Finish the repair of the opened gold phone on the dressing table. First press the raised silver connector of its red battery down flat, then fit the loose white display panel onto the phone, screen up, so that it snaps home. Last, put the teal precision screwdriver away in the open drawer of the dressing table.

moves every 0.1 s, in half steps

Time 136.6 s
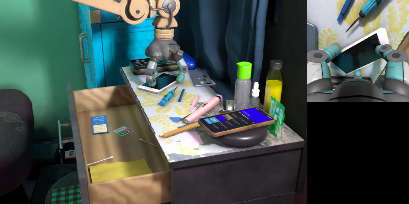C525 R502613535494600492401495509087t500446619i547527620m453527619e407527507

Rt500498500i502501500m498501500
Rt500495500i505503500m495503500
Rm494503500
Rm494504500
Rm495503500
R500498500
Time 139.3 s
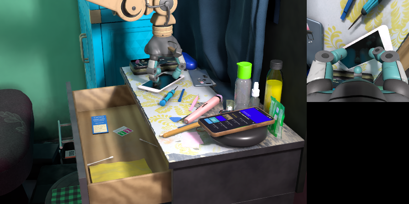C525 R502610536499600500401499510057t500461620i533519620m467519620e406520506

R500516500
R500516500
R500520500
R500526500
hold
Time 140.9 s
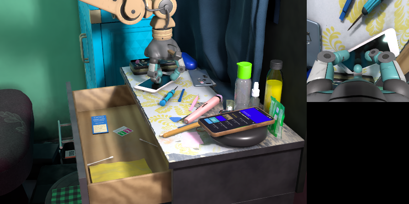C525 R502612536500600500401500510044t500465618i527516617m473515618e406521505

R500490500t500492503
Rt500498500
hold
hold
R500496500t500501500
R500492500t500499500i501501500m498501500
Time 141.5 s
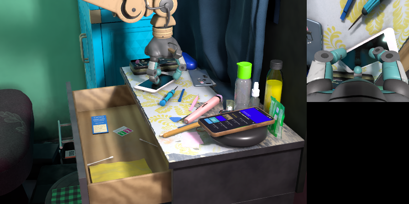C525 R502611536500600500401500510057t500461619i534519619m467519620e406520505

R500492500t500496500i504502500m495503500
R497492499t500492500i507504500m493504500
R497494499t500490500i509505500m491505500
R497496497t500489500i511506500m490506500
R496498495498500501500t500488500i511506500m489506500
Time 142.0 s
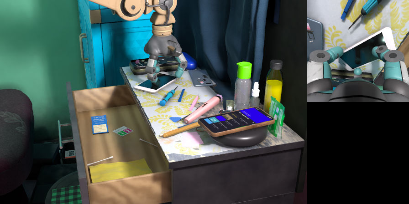C525 R502609536500600500401500510075t500451620i541524620m459524620e406519505

R492498493496498502500t500488500i511507500m488507500
R490498492495498502500t500489500i510506500m490506500
R487498491495498502500t500493500
R486498489495498504500
R485496487495500504500
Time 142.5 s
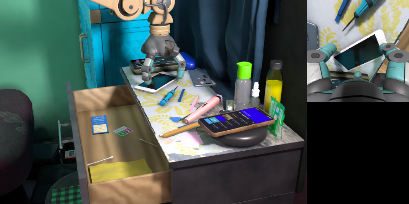C525 R500609534498600497400498509102t500438620i553531620m447531620e405517505

R485496487495500502500
R485498487493498503500
R486498489
R490498492497498503500
R492498493497498503500
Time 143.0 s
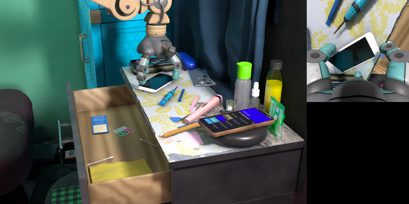C525 R496609531494600492400495508104t500437620i554531620m446531620e405514505

R496500495
R497500499498500501500
hold
hold
hold
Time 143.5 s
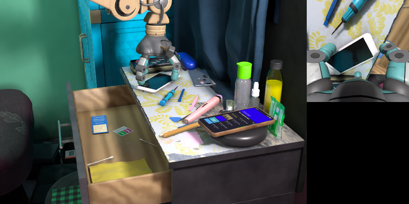C525 R495609530493599491400494508104t500437620i554531620m446531620e405514505

R499506498
R499514498
R499518498
R498516501
R498508501
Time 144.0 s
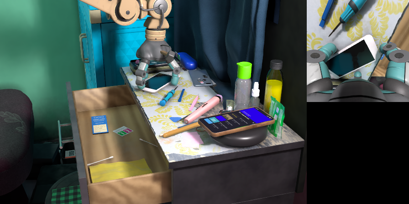C525 R495612530493599491400494508104t500437620i554531620m446531620e405516505

R500502500
Rt500502500i499499500m501499500
Rt500505500i496498500m504498500
Rt500508500i493496500m507496500
Rt500511500i491495500m510494500
Rt500501500i499499500m501499500
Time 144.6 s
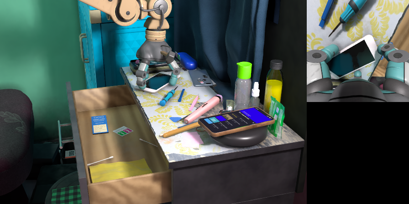C525 R495612530493599491400494508092t500444620i549528620m451528620e405516505

Rt500501500i499499500m501499500
Rt500501500i499499500m501499500
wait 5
Ri499499500
hold
hold
Rt500501500
Rm502499500
hold
hold
R503500501
R503500503
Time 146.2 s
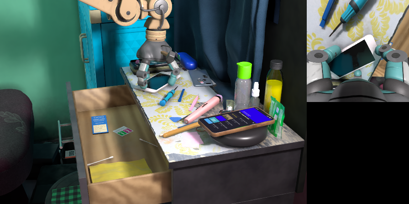C525 R495612530493599491400494508086t500447620i546526620m453527620e405517505

R505500502
R505498502
R506500504
R506500504t500501500
hold
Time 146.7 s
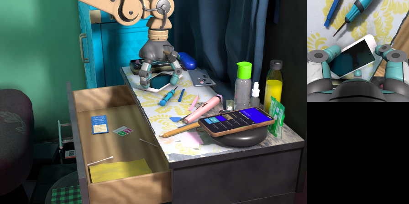C525 R497612531493599491400494508085t500447620i546526620m454527620e406519506

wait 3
Rt500499500m501500500
Ri501500500m499500500
Ri501501500
Rt500498500i502501500m498501500
Ri502501500m498501500
Rt500495500i504502500m495503500
Rm495503500
Ri503502500m495503500
Rm496502500
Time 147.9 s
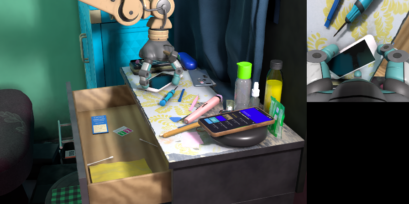C525 R497612531493599491400494508095t500442620i550529620m449529620e406519505

Rm497502500
hold
R500498500
R500494500
R500486500m501499500
R498478501m502499500
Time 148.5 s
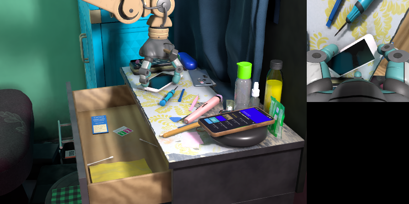C525 R497611531493599491400494508098t500442620i550529620m447531620e406518505

R497480499m503498500
Rm502499500
hold
hold
R500482500t500503500i497499500m503499500
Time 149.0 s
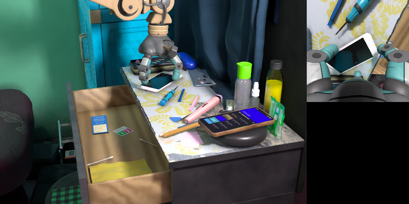C525 R497609531493599490400494508096t500442620i550529620m449530620e405517505

R500468500t500507500i494497500m506497500
R501466493500502500500t500510500i492495500m508495500
R502476486502506499500t500511500i490494500m510494500
R506486473503508497500t500512500i490494500m510494500
R507492462503512497500t500512500i490494500m510494500
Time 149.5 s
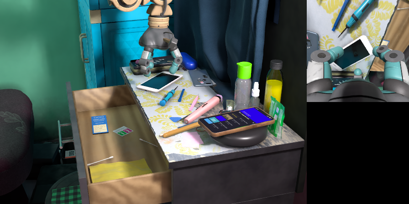C525 R498602528494599492401495511074t500454620i541524620m458524620e404512503

R510494449505516496500t500512500i489494500m511494500
R511496442505518496500t500512500i489494500m511494500
R512496438505520496500t500506500i490494500m511494500
R512498438505520496500t500506499i495497499m505497499
R512498438506518495500t500502499i497498499m504498499
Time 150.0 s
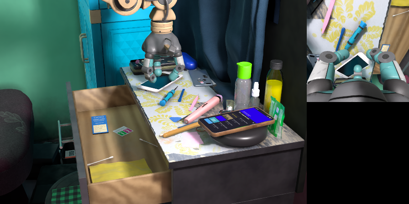C525 R501601511497600497404498529044t500468620i528516620m472516620e405507495

R511496442505516496500t500506498i494496497m506497497
R508496455503514497500t500501500i499499500m501499500
R506498469503510497500t500502499i496498498m503498498
R503498483501506497500t500507497i491495495m509495495
Rt500499500i500500501m499500500
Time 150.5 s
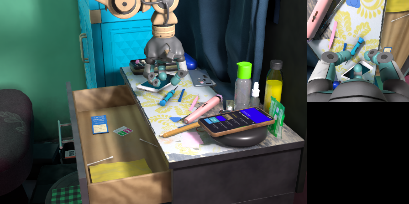C525 R503601502500600500408500538031t500473618i522513617m477513617e405505489

Rt500503499i496498499m504498499
Rt500496502i505503503m496502503
R498502501
R498518501
R497536499
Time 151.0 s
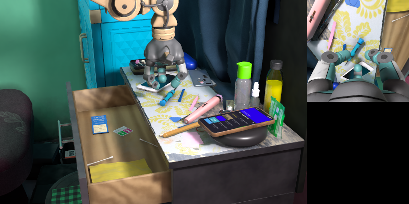C525 R502604502500600500408500538038t500470619i525515619m475514619e405506489

R497542499
R497540499
R498534501
R500528500
R500516500
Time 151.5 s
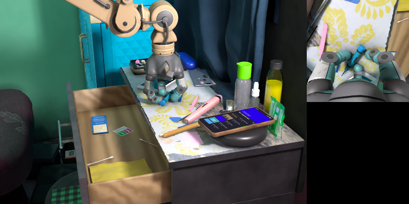C525 R502613502500600500408500538039t500470619i526515619m475515619e407512490

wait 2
Rt500501500i499499500m501500500
Rt500504500i496498500m504498500
Rt500508500i493496500m507496500
Rt500511500i490494503m509495503
Rt500510500i489494502m510494502
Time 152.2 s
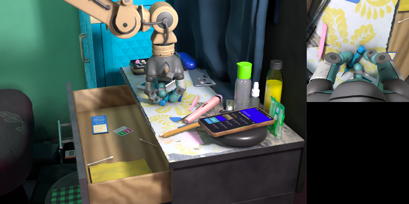C525 R502613502500600500408500538028t500476620i521512621m479512620e408513490

Rt500504498i493496497m506496497
Rt500506496i491495491m510494491
Rt500503497i495497493m506497493
Rt500504498
R498500501t500505498i497498497
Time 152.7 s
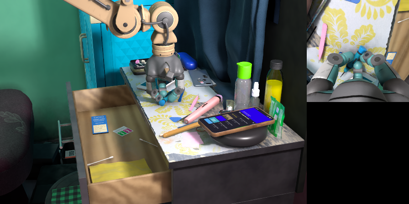C525 R502613502500600500408500538015t500479619i515508618m486508617e408513490

hold
Rt500504498i498499498m501499499
hold
hold
R500496500
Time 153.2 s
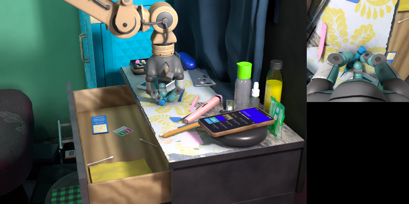C525 R502613502500600500408500538016t500479620i515509618m486508617e408512490

R500480500
R499462498
R497458499
R498464501
R500480500
